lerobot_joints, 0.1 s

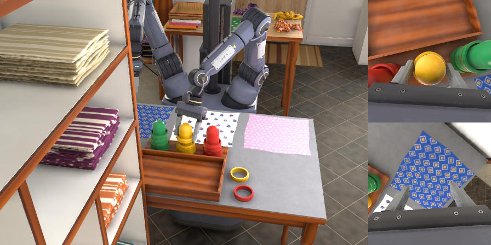R joints -28 -7 -21 110 -30 76 63, 348 -296 181, 9 -11 -99, -77 -64 0, 84. L joints -31 36 1 98 -45 34 45, 528 -24 85, 47 -15 -87, -30 -95 -1, 67. Torso joints 399. Base. Camera 1716 233 940, -82 -18 -55, -20 98 -2
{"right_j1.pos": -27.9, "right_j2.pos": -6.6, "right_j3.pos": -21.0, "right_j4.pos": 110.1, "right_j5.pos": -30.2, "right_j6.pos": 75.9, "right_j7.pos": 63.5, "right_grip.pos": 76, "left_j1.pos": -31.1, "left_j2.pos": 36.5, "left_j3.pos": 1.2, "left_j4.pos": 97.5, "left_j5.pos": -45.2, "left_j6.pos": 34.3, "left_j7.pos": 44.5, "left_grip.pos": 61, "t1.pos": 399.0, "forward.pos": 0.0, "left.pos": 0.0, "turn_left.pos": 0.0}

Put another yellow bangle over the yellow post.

{"right_j1.pos": -27.9, "right_j2.pos": -6.6, "right_j3.pos": -21.0, "right_j4.pos": 110.1, "right_j5.pos": -30.2, "right_j6.pos": 75.9, "right_j7.pos": 63.5, "right_grip.pos": 76, "left_j1.pos": -31.3, "left_j2.pos": 37.0, "left_j3.pos": 0.7, "left_j4.pos": 97.9, "left_j5.pos": -45.7, "left_j6.pos": 33.4, "left_j7.pos": 45.2, "left_grip.pos": 52, "t1.pos": 399.0, "forward.pos": 0.0, "left.pos": 0.0, "turn_left.pos": 0.0}
